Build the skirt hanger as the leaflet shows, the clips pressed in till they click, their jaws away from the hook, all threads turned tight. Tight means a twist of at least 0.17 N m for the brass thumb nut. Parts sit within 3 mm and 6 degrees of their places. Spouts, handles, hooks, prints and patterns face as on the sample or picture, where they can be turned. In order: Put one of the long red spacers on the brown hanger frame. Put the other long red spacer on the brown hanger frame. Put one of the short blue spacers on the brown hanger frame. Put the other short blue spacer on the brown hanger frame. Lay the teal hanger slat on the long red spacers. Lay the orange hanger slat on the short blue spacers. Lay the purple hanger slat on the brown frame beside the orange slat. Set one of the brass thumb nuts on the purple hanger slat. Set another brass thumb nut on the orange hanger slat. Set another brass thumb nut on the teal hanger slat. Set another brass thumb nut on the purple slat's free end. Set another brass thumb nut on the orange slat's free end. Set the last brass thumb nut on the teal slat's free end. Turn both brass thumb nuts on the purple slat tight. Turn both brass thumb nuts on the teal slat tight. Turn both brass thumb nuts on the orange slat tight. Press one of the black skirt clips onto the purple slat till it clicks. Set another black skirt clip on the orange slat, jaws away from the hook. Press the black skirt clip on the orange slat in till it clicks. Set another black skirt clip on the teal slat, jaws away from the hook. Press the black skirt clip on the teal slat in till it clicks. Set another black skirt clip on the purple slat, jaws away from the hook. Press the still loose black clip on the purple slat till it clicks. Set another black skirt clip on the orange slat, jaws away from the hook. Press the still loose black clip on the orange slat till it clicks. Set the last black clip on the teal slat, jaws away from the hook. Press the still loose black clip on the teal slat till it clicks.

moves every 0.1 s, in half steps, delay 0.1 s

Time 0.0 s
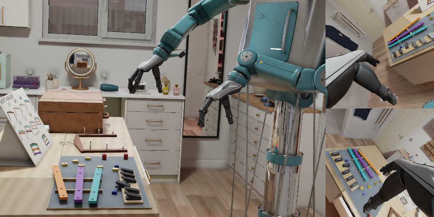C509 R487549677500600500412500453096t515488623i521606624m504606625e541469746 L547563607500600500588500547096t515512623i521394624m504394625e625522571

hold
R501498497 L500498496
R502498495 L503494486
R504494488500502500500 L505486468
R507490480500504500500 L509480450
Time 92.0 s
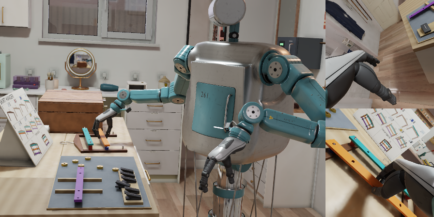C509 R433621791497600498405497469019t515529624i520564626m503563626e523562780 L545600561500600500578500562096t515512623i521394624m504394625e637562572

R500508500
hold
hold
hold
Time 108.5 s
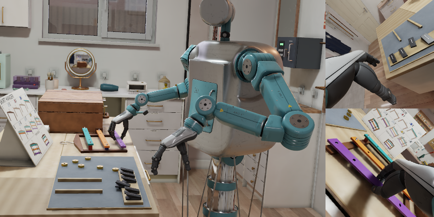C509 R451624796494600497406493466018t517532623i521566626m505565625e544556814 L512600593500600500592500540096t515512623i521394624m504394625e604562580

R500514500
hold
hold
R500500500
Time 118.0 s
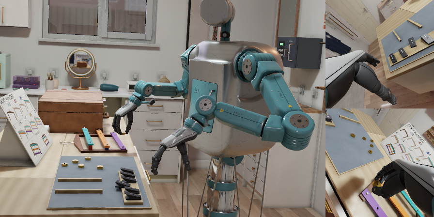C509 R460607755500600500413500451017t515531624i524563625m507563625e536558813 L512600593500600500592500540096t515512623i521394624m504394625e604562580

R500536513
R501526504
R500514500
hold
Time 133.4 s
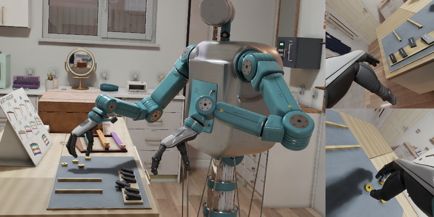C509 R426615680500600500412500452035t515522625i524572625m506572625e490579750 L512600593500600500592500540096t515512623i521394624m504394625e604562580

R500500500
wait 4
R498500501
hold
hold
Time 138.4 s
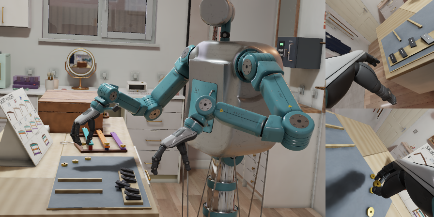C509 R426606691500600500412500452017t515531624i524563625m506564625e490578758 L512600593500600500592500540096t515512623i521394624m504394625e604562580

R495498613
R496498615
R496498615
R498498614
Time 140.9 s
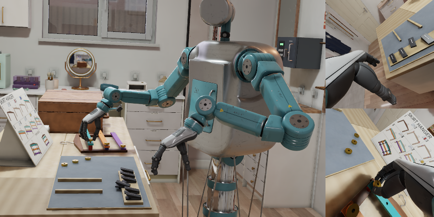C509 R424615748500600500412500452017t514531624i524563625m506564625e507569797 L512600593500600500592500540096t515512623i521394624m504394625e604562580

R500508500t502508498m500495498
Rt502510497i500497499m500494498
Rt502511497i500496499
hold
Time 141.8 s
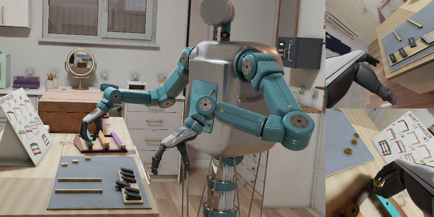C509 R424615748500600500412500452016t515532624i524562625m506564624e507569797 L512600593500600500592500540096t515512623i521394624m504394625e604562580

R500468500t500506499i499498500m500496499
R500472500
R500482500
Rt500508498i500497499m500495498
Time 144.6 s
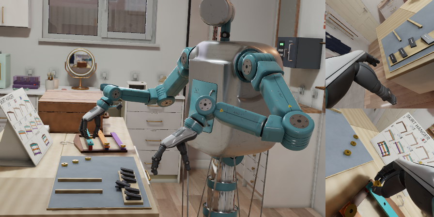C509 R424612748500600500412500452016t515532624i524562625m506564625e506568798 L512600593500600500592500540096t515512623i521394624m504394625e604562580

hold
R500496500
hold
hold
R500506500
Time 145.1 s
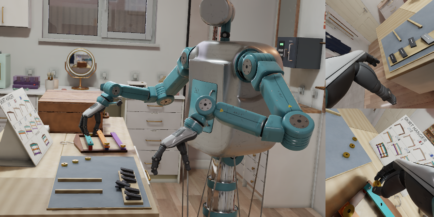C509 R424608748500600500412500452017t514531624i524563625m506564625e505567799 L512600593500600500592500540096t515512623i521394624m504394625e604562580

R500512500501500502500
R502522499501500504500
R504526499501500504500
R502522499503500503500
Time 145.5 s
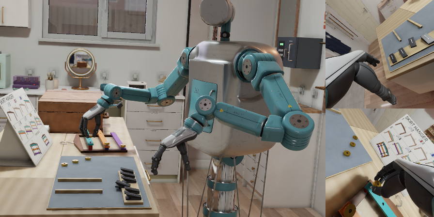C509 R424612748498600501412499452017t514531624i524563625m506564625e506568799 L512600593500600500592500540096t515512623i521394624m504394625e604562580

R500516500
R500512500
R500510500
R500508500
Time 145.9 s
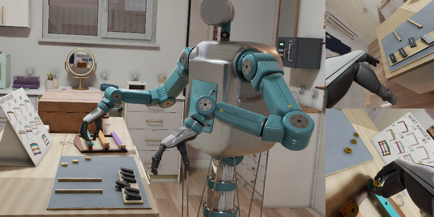C509 R424615748497600502412498452017t514531624i524563625m506564625e507569798 L512600593500600500592500540096t515512623i521394624m504394625e604562580

R500508500
Rt501509498i499497499m500494498
Rt501511497i499496499m500493498
Rt501512497
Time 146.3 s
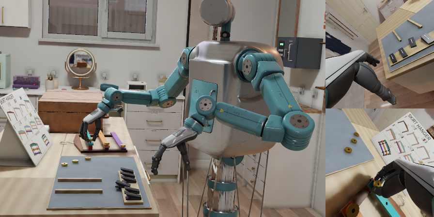C509 R424615748497600502412498452017t514531624i524562625m506564625e507569798 L512600593500600500592500540096t515512623i521394624m504394625e604562580

hold
hold
R502498499
R502490499
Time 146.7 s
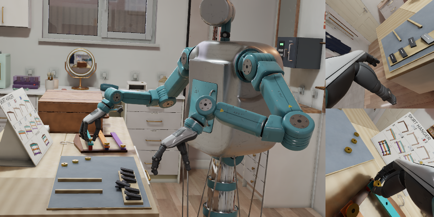C509 R424615748497600502412498452016t514532624i524562625m506564625e507569798 L512600593500600500592500540096t515512623i521394624m504394625e604562580

R500478500
R500470500t501507498i500498499m499494498
R500470500
R500476500
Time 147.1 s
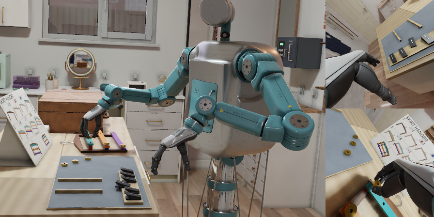C509 R425611748497600502412498452017t515531624i524562625m506564625e507568799 L512600593500600500592500540096t515512623i521394624m504394625e604562580

R500486500
hold
hold
hold
R500506500501500502500
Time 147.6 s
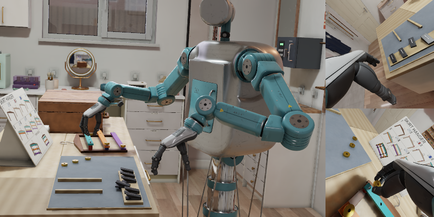C509 R425608748497600502412498452017t515531624i524562625m505564625e506567799 L512600593500600500592500540096t515512623i521394624m504394625e604562580

R500512500503500503500
R500522500506500504500
R499528498508500504500
R499524498508500504500
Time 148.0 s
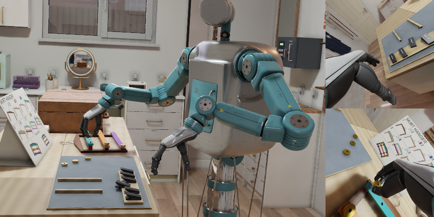C509 R424611748495600504412498452017t515531624i524562625m505564625e507568799 L512600593500600500592500540096t515512623i521394624m504394625e604562580

R500516500
R500512500
R500510500
R500508500
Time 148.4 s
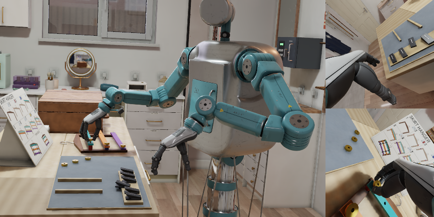C509 R424615748494600507412498452017t515531624i524562625m505564625e508569797 L512600593500600500592500540096t515512623i521394624m504394625e604562580

R500508500t499508498
R500508500
Rt500510497i499497499m501494497
Rt501511497
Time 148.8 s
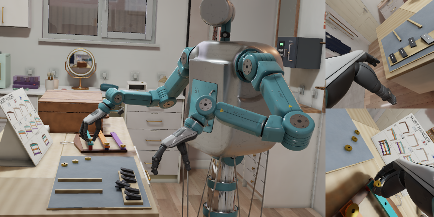C509 R424615747493600507412498452017t514531624i524562625m505564625e508570797 L512600593500600500592500540096t515512623i521394624m504394625e604562580

Rt501512496i499497499m500493497
hold
R501502502
R501494502t501512497
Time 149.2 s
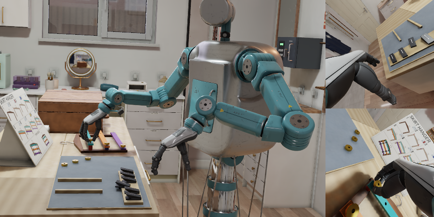C509 R424616747493600507412498452016t514531624i524562625m506564624e508570797 L512600593500600500592500540096t515512623i521394624m504394625e604562580

R500484500
R500472500t500510498m500494498
R500468500t500508498i500498500m500495498
R500472500
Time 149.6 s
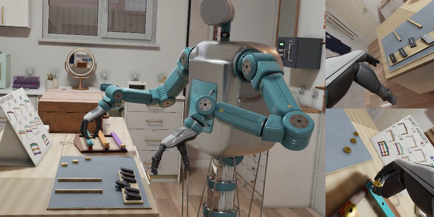C509 R424613748494600507412498452016t514531624i524562625m506564625e507569798 L512600593500600500592500540096t515512623i521394624m504394625e604562580

R500482500
R500492500
R500498500
hold
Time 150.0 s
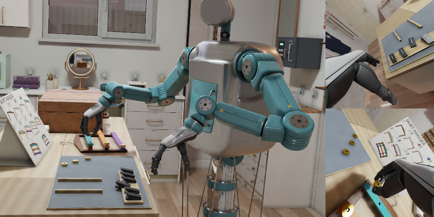C509 R424609748494600507412498452017t514531624i524562625m506564625e506567799 L512600593500600500592500540096t515512623i521394624m504394625e604562580

hold
R500506500
R500512500
R502522499
R504526499
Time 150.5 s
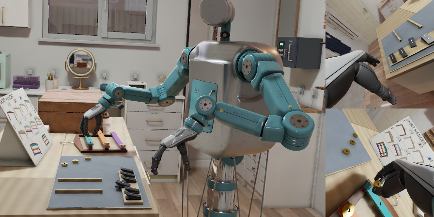C509 R424610748494600507412498452017t514531624i524562625m506564625e506568799 L512600593500600500592500540096t515512623i521394624m504394625e604562580

R504522499
R502516499
R500512500
R500510500
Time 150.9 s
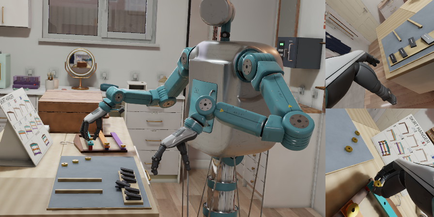C509 R425614747494600507412498452017t514531624i524562625m506564625e508569798 L512600593500600500592500540096t515512623i521394624m504394625e604562580

R500508500
R500508500
hold
hold
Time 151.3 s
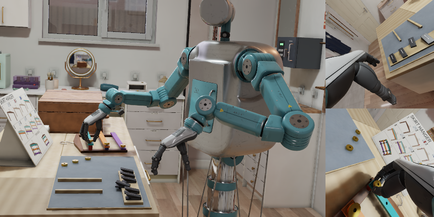C509 R425616747494600507412498452017t514531624i524562625m506564625e508570797 L512600593500600500592500540096t515512623i521394624m504394625e604562580

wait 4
R500496500
hold
hold
Rt501510498i499496499m500493498
Rt501511497
R500500500
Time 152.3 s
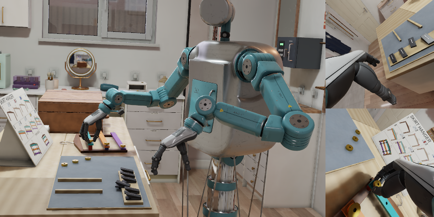C509 R425616747494600507412498452017t514531624i524562625m506564625e508570797 L512600593500600500592500540096t515512623i521394624m504394625e604562580

Rt501509498i499497499m500494498
R500502500t500503499i500499499m500498499
R500502500t500499500i500501500m500501500
Rt500499500
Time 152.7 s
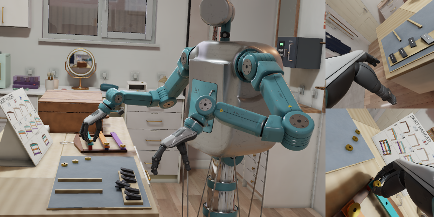C509 R425616747494600507412498452017t514531625i524562625m506564625e508570797 L512600593500600500592500540096t515512623i521394624m504394625e604562580

R500498500t500498500i500502500m500502500
R500490500t500498500i500503500m500502500
R500480500t500493500i500506500m500506500
R499466496t501493500i500507500m500506500
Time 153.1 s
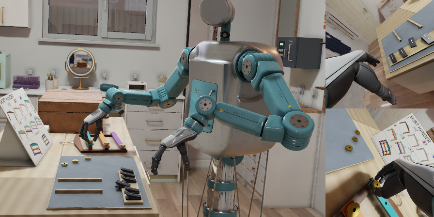C509 R425615747494600507412498452023t514528625i524565625m506567625e508570797 L512600593500600500592500540096t515512623i521394624m504394625e604562580

R498456490m500504500
R495456474499502498500i500503500
R488466457499504498500
R482480436497506499500
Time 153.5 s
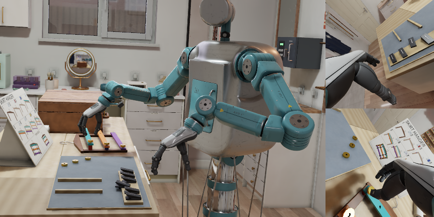C509 R424607744494600507412498453034t515522625i524571625m506572625e505568797 L512600593500600500592500540096t515512623i521394624m504394625e604562580

R480492418497506499500
R477500404497508497500
R475502398497508497500
R473500395495508498500
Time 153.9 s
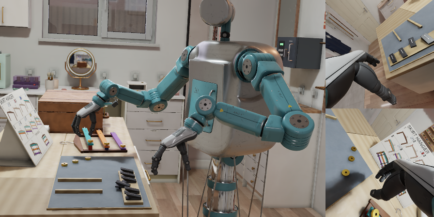C509 R420605726496600505410499457034t515522625i524571625m506572625e496573785 L512600593500600500592500540096t515512623i521394624m504394625e604562580

R473500395496508500500
R474502397496508500500
R474502397497508497500
R475500400497506497500
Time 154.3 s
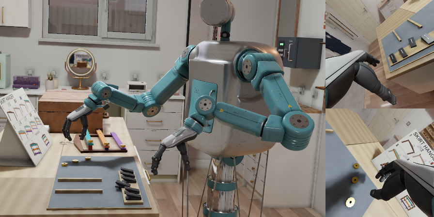C509 R415605707498600503408499462034t515522625i524571625m506572625e488575765 L512600593500600500592500540096t515512623i521394624m504394625e604562580

R478502408497506499500
R482510423496506501500
R485520442496506501500
R490534463
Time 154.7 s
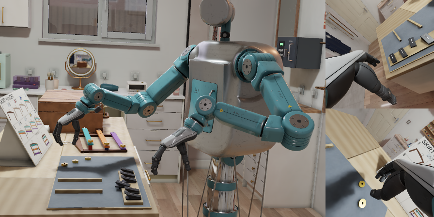C509 R410607686500600501406500467034t515522625i524571625m506572625e483573747 L512600593500600500592500540096t515512623i521394624m504394625e604562580

R495542481
R497538493500500500500
R499526498
R500512500
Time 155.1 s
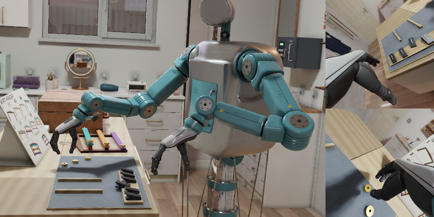C509 R409614682500600500405500468034t515522625i524571625m506572625e483573741 L512600593500600500592500540096t515512623i521394624m504394625e604562580

hold
hold
R500508500
R502516499
R503528497
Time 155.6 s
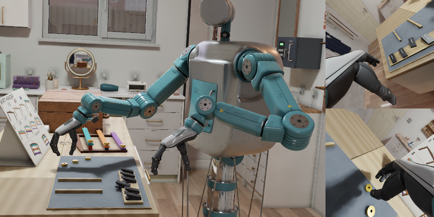C509 R409615682500600500405500468034t515522625i524571625m506572625e484574741 L512600593500600500592500540096t515512623i521394624m504394625e604562580

R502534495
R501534497
R501530497
R500524500
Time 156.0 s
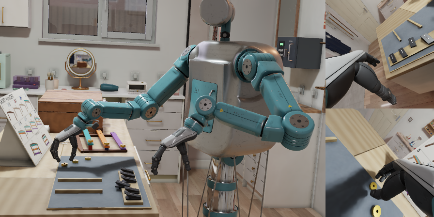C509 R409622682500600500405500468034t515522625i524571625m506572625e485575740 L512600593500600500592500540096t515512623i521394624m504394625e604562580

R500518500
R500510500
R500504500
hold
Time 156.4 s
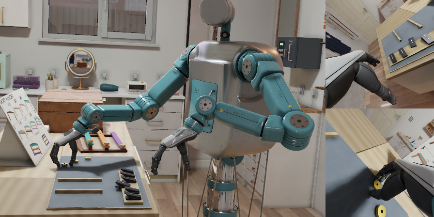C509 R409626682500600500405500468035t515522625i524571625m506572625e486575739 L512600593500600500592500540096t515512623i521394624m504394625e604562580

hold
Rt500507500i500495500m500494500
Rt500512500i500490500m500489500
Ri500489500m500489500
Rt500505499i499499500m500498499
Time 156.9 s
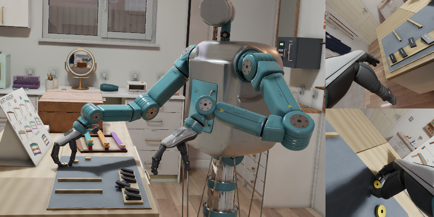C509 R409626682500600500405500468021t515528625i524565625m506564626e486575739 L512600593500600500592500540096t515512623i521394624m504394625e604562580

Rt501509497i499499499m500498498
Rt501514495i499497498m500496497
R500498500i499495498
R500488500t500510497i499494499m500494498
